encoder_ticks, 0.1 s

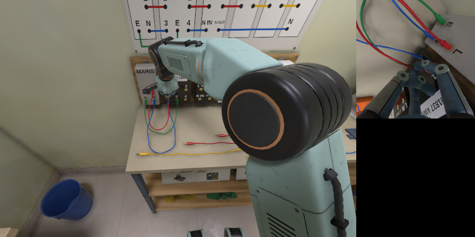R joints -25 23 70 -17 54 31, 613 223 137, 41 1 -91, 91 0 41, 13, tips 0 28 101, 7 1 141, -8 1 141. Torso joints 106. Base. Camera 76 205 535, 70 -4 -72, -6 -100 0
1766,2309,2848,1849,2664,2397,13,0,28,101,7,1,141,-8,1,141,106,0,0,2048

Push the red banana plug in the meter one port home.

1767,2317,2834,1851,2670,2394,14,0,28,101,-8,-2,131,7,-3,130,106,0,0,2048
